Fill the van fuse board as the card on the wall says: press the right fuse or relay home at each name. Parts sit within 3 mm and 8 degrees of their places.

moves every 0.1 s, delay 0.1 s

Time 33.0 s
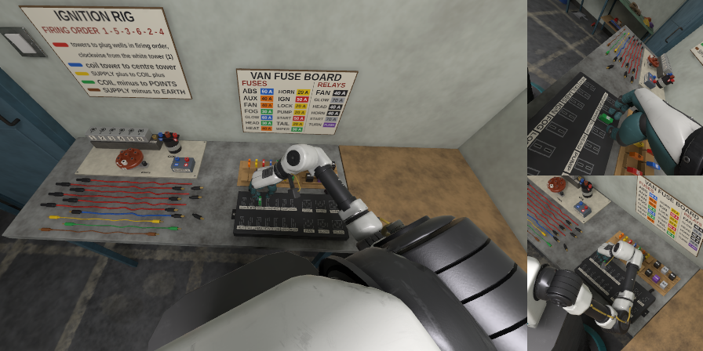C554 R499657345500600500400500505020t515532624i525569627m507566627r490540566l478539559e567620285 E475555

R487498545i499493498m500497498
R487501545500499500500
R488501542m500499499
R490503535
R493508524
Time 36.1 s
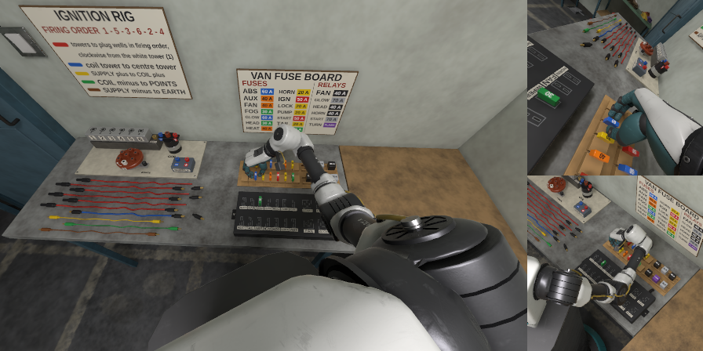C554 R493667371500600500400500504011t515533624i524560625m507560625r490540566l478539559e549616303 E475555

Rt500503500i500495500m500495500
Rt500501500i500495500m500495500
Rt500503499i499498499m499498499
Rt501511496i498496498m499496497r500500498l501500499
Rt502519493i498493497m499493496r500500497l501500497
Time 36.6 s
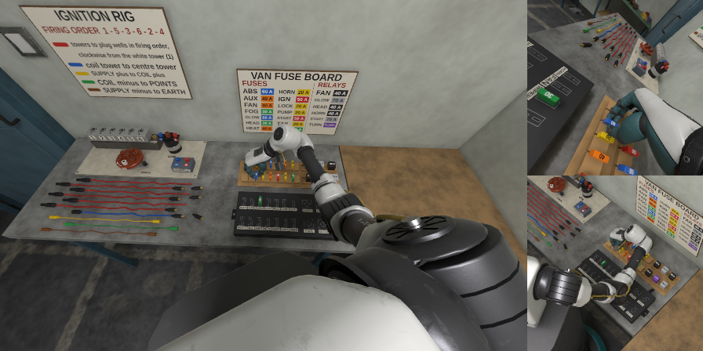C554 R493666371500600500400500504006t515534624i524555626m506555626r490540566l478539559e549616303 E475555

R500494499t502519493i498492497m499492496r500500497
R499487499i498491496m499491495r500500497l501500497
R500476496i498490496r500500497
R500465492r500500497l500501498
R501466479m500491496r500500497l500500498
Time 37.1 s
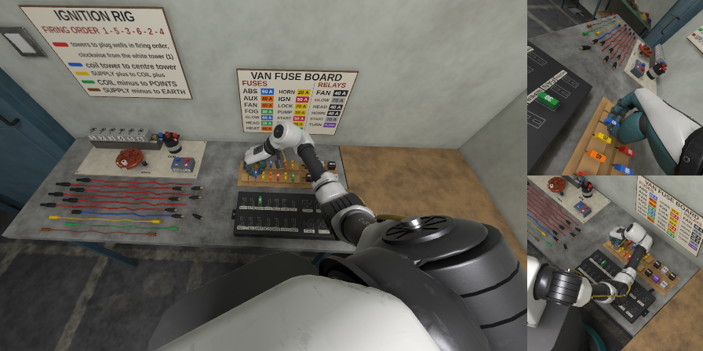C555 R493660370500600500400500504004t515536624i523555625m506555625r490540561l479539555e551615303 E475555

R502476463
R504490450499500500500r500501498l500501498
R504496445499501501500
R503498444
R504499445500500501500r500501498l500501499
